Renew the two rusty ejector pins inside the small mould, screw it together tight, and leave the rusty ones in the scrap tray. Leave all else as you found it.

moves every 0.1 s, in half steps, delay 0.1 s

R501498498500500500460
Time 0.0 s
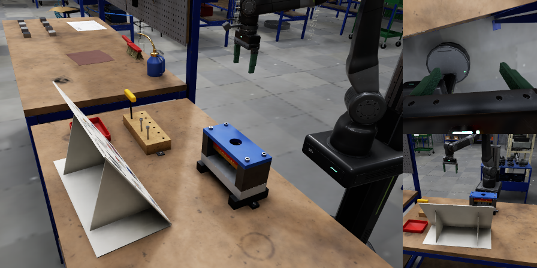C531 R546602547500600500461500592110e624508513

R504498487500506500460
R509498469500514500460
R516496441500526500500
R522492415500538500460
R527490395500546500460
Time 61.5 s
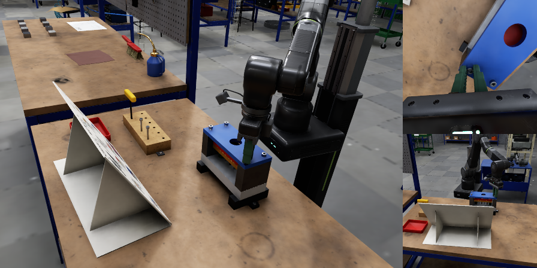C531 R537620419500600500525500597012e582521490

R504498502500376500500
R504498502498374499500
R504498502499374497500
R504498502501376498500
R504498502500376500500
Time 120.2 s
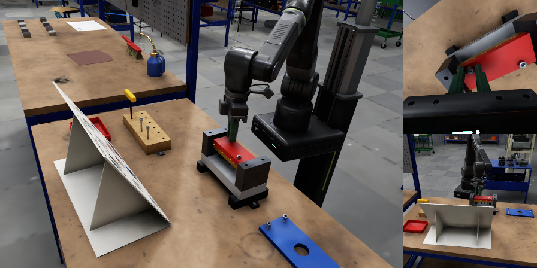C531 R530626454500600500490500401019e581513508

R502498501500624500500
R502498501500622500500
R499500502500622500500
R499500502500622500500
R501500503500622500500
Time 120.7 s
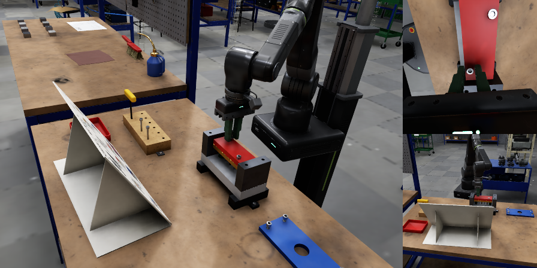C531 R530626454500600500410500456019e581513509

R501498503500622500500
R501498503500622500500
R501498503500622500500
R502500501500622500500
R502500501500622500500
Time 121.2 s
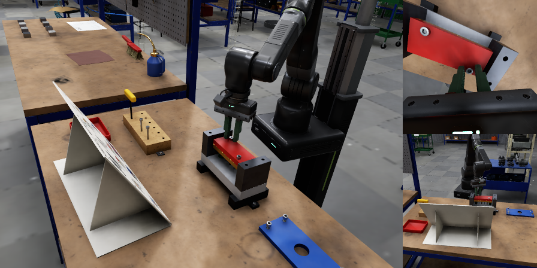C531 R530626454500600500421500562019e582513509

R501500503500622500500
R501498503500622500500
R501498503500622500500
R499498502498622499500
R499498502498622499500
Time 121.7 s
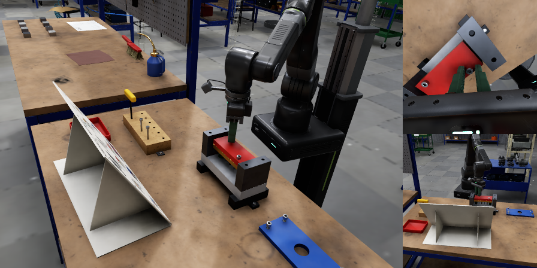C531 R530626454500600501521499598019e582513508

R501498503500622500500
R502500501500622500500
R502500501500614500489
R501500503500574500500
R501498503
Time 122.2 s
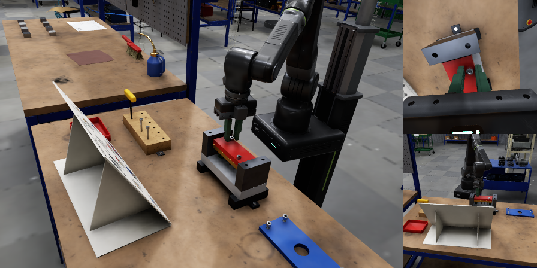C531 R530626454500600500597500525019e581513508

hold
hold
hold
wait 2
R501498503500450500500
R501498503500400500500
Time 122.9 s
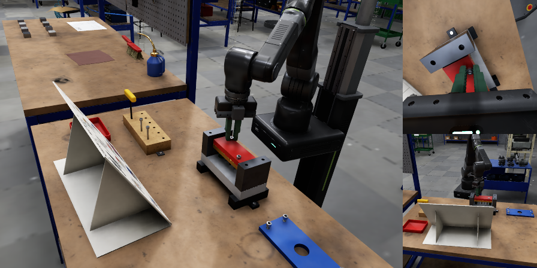C531 R530626454500600500599500513012e581513508

R501498503500380500500
R501498503500380500500
R501498503500378500500
R501498503500378500500
R501498503500378500500
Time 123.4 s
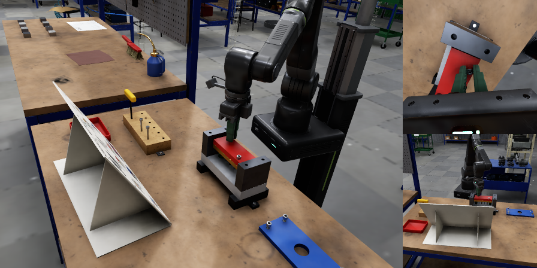C531 R530626454500600500530500595012e581513508

R501498503500378500500
R501498503500378500500
R501498503500378500500
R501498503500378500500
R501498503500378500500
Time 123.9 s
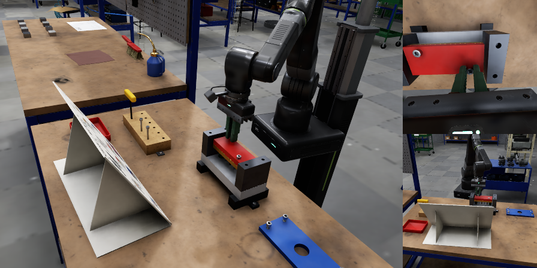C531 R530626454500600500435500576012e582513508

R501498503500378500500
R501498503500378500500
R501498503500378500500
R500498504500378500500
R500498504500378500500
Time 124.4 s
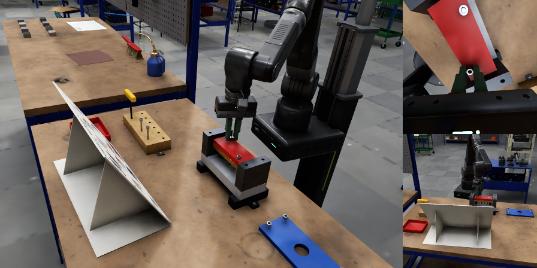C531 R530626454500600500403500475012e582513508

R500498504500378500500
R501498503500376500500
R501498503500376500500
R501498503500378500500
R501498503499386502510
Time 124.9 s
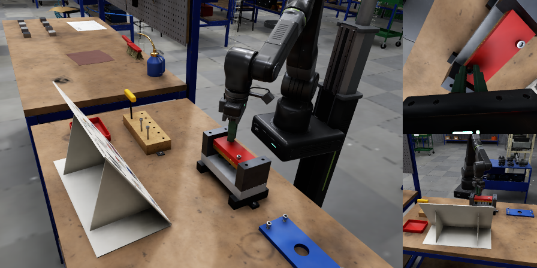C531 R530626454500600500493500400012e581513508

R501498503499428502507
R501498503500474500500
hold
R499498502500508500500
R499500502500550500500
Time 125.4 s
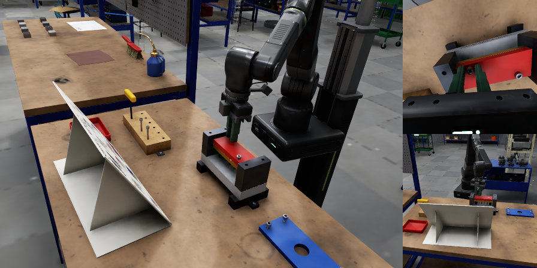C531 R530626454500600500535500406019e582513509

R501500503500594500500
R501500503500618500500
R501498503500622500500
R501498503500622500500
R502498501499622502500
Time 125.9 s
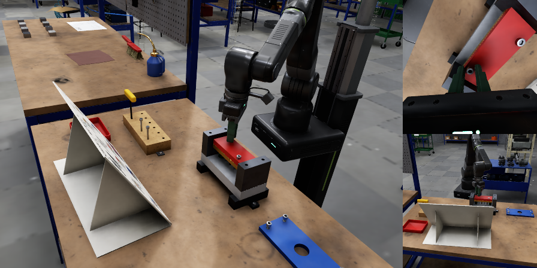C531 R530626454500600500457501409019e581513508

R502500501499622502500
R501500503500622500500
R499498502500622500500
R499498502500622500500
R501498503500622500500
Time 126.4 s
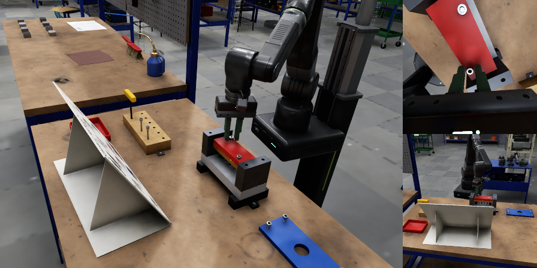C531 R530626454500600500400500499019e582513508

R501500503498622499500
R501500503498622499500
R501498503500624500500
R501498503500624500500
R502500501500622500500
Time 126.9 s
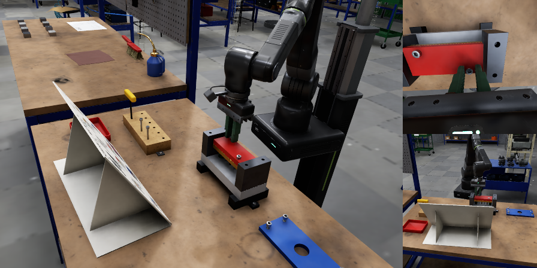C531 R530626454500600500456500590019e582513508

R502500501500622500500
R502498501500622500500
R499498502500622500500
R499498502500622500500
R501500503500622500500
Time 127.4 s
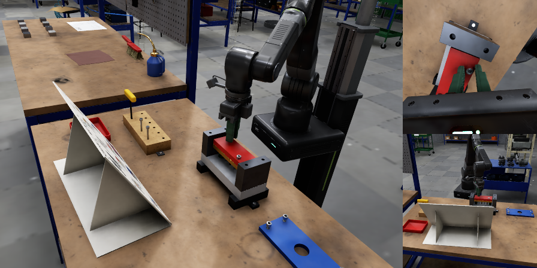C531 R530626454500600501562500579019e581513508

R501500503499614502489
R501498503499572502500
hold
R501498503500504500500
hold
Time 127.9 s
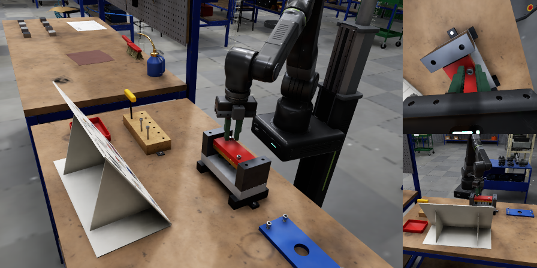C531 R530626454500600500599500514019e582513508

hold
hold
R501500503500500500495
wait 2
R501500503500450500500
R501498503500400500500
R501498503500380500500
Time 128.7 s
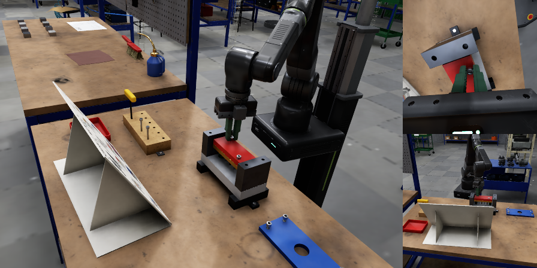C531 R530626454500600500593500537012e582513508

R501498503500378500500
R501498503500378500500
R501498503501378498500
R501498503501378498500
R501498503500378500500
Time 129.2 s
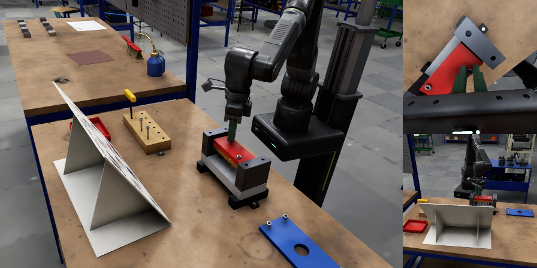C531 R530626454500600500508500600012e582513509

R501496503500378500500
R501496503500378500500
R501496503500378500500
R501496503500378500500
R501496503500378500500
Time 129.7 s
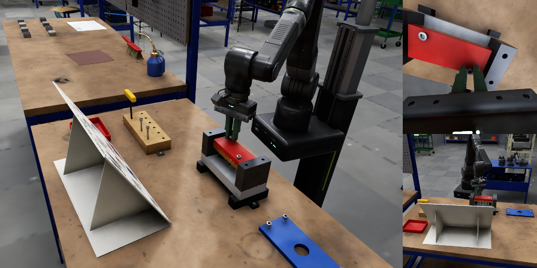C531 R530626454500600500409500540012e581513508

R501496503500378500500
R500496504500378500500
R500496504500378500500
R500494504500378500500
R500494504499378502500
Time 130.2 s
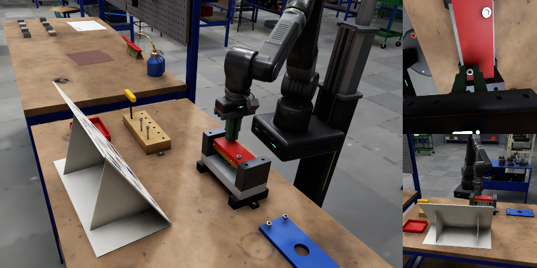C531 R530626454500600500417500444012e581513508

R500494504499378502500
R500494504500376500500
R501494503500376500500
R499498502500386500500
R501498503500428500500
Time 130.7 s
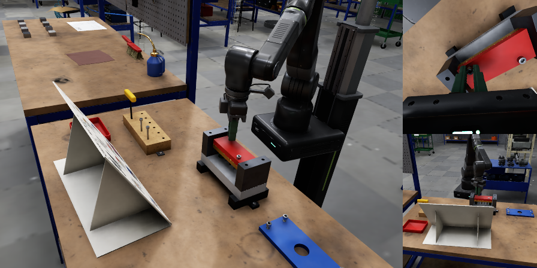C531 R530625454500600500515500401012e582513509

R501500503
hold
R502500501500500500500
R502498501500500500510
R499498502500500500507
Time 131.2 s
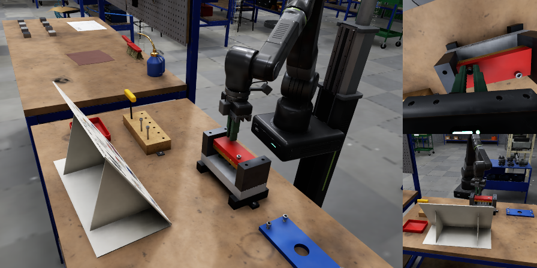C531 R530625454500600501535501406012e582513509

R499498502
hold
R502496501498508499500
R501488503498548499500
R502478501500592500500
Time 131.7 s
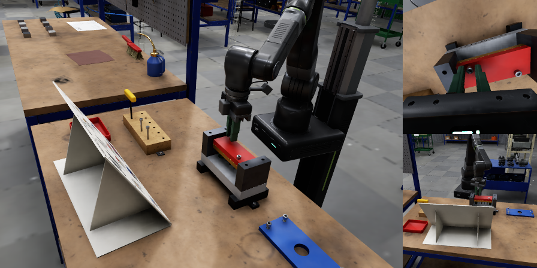C531 R530625454500600500529500404019e582513509

R503478495502614501500
R504482484500620500500
R504490478500620500500
R505496476500620500500
R505500476500622500500
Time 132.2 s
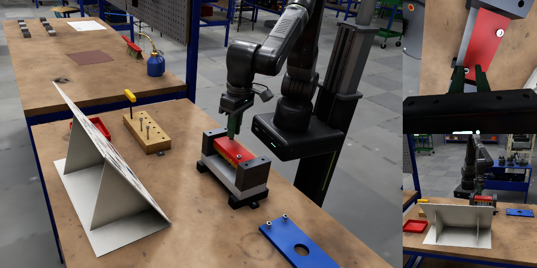C531 R531621450500600500432500427019e583512509

R503500475500622500500
R504498473500620500500
R506500474500620500500
R505500476500622500500
R505498476500622500500
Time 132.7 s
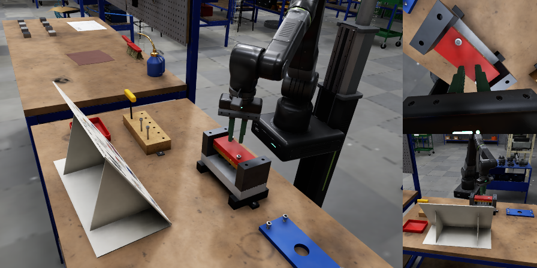C531 R532621443500600500404500529019e582514505

R505498476500620500500
R503498475500620500500
R503498475500622500500
R505498476497622501500
R505500476499620502500
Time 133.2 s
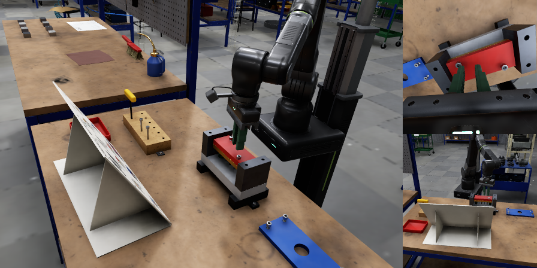C531 R533621435500600501484499599019e581516500

R504502478500620500500
R504512482500622500500
R503518490497620501500
R502522496497614501500
R501520503500602500489
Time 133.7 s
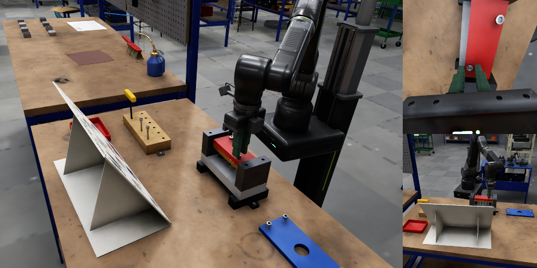C531 R534625430500600500586500551019e581519495

R501512503500564500500
R501504503500524500500
hold
hold
hold
R500498504500450500500
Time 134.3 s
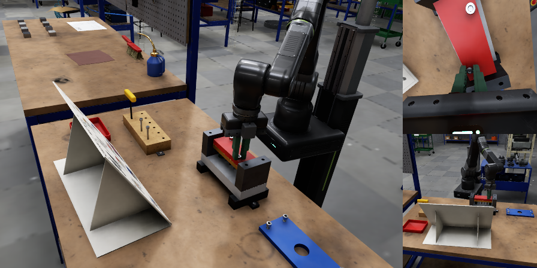C531 R534626430500600500597500524012e580519494

R500498504500400500500
R500498504500380500500
R501498503500378500500
R501498503500376500500
R501498503500378500500
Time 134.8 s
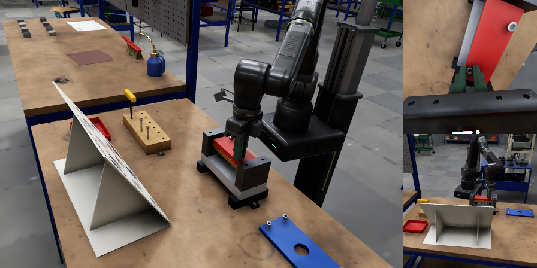C531 R534626430500600500550500586012e580519494

R501498503500378500500
R501498503500378500500
R501498503500378500500
R501498503500378500500
R501498503500378500500
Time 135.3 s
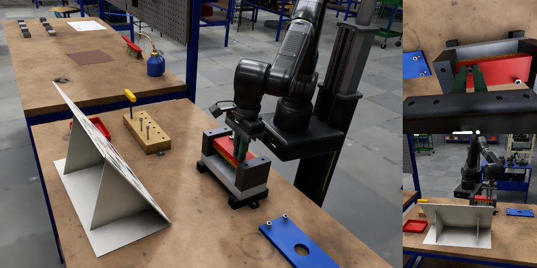C531 R534626430500600500444500583012e580519494

R501498503500378500500
R501498503500378500500
R501498503500378500500
R501498503500378500500
R501498503500378500500
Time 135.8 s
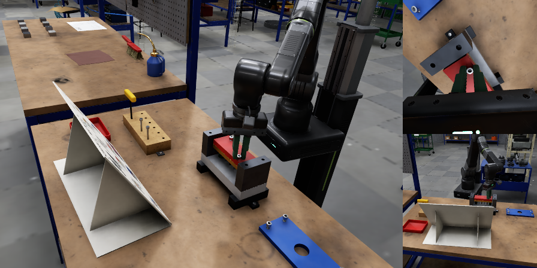C531 R534626430500600500401500485012e580519495

R502498501500378500500
R502498501500378500500
R501498503500376500500
R503498504500376500500
R503498504500378500500
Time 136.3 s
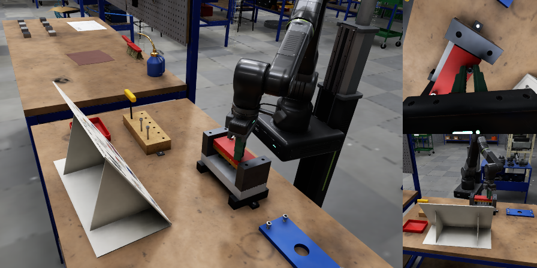C531 R534626430500600500471500404012e580519494

R503498504500386500510
R503498504500428500507
R503498504500474500500
R503500504500496500500
hold
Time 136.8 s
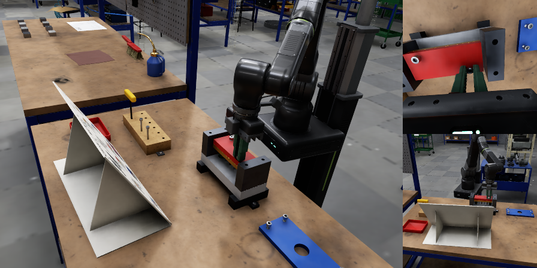C531 R534626430500600500546500411018e580519495

R501498503
R499498502500508500500
R499498502500550500500
R501498503500596500500
R501498503500618500500
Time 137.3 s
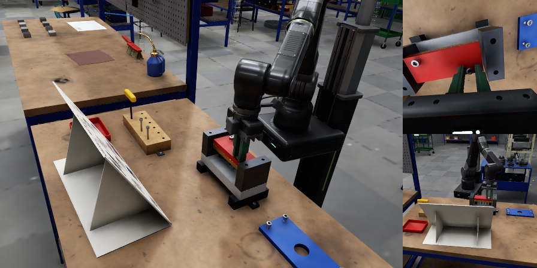C531 R534626430500600500532500405019e580519494

R501498503500622500500
R501498503500622500500
R500498504500622500500
R500498504500622500500
R501498503500622500500
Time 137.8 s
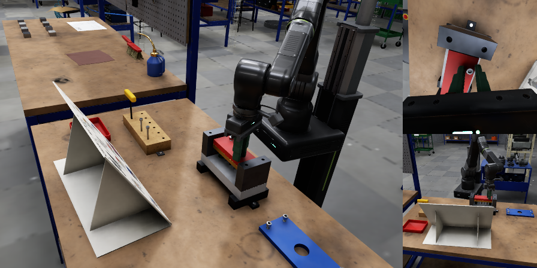C531 R534626430500600500430500428019e580519494

R501498503500622500500
R501500503500622500500
R501500503500622500500
R501498503500622500500
R501498503500622500500
